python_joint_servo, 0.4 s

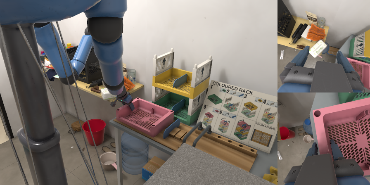R joints -43 32 35 -25 -48 55, 552 131 853, 47 1 -88, 2 -100 0, 46. L joints 19 15 117 7 -93 -8, 593 362 1171, 64 9 -77, 14 -99 0, 94. Torso joints 832. Base. Camera -413 -775 1624, 68 58 -45, 65 -76 0
right.servo_j([-0.752, 0.558, 0.616, -0.428, -0.843, 0.967])
right.gripper.move(0.046)
left.servo_j([0.330, 0.266, 2.046, 0.125, -1.621, -0.138])
left.gripper.move(0.094)
torso.move(0.832)
base.move(0.000, 0.000, 0.000)

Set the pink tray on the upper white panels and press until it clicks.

right.servo_j([-0.751, 0.574, 0.572, -0.438, -0.816, 0.983])
left.servo_j([0.330, 0.267, 2.044, 0.125, -1.620, -0.139])
